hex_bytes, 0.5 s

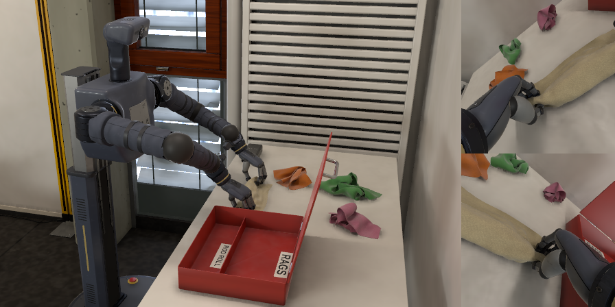R 43 931 1738, 4 100 6, 97 -2 -24, 10, tips 16 38 120, 21 60 123, 4 66 124, -13 65 122, -28 67 109. L 95 932 1975, -1 99 -10, -96 2 29, 6, tips 17 -42 120, 20 -60 123, 4 -65 124, -12 -65 122, -28 -68 109. Base. Camera 1747, 0 38 93, 100 0 0

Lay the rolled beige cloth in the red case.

8027FB801800800800CFA7FB78C82F8008298158007F780F8007C48017FE7CD800800800800800800800D767F68638218047F080A80080B80E80083B8007F8845800800800800
